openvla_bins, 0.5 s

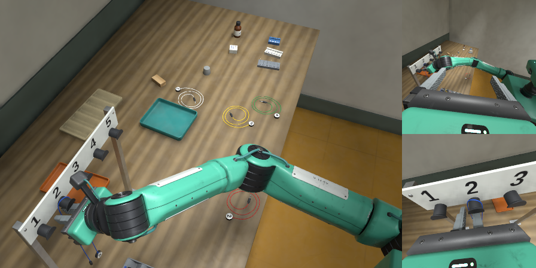R -298 176 807, -78 12 62, 37 -70 61, 15. L -59 249 384, 22 -51 83, 97 18 -15, 110. Base. Camera 1079, 1 -64 -77

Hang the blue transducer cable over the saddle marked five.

128 128 128 128 129 128 0 128 128 128 128 128 128 255 128 128 128
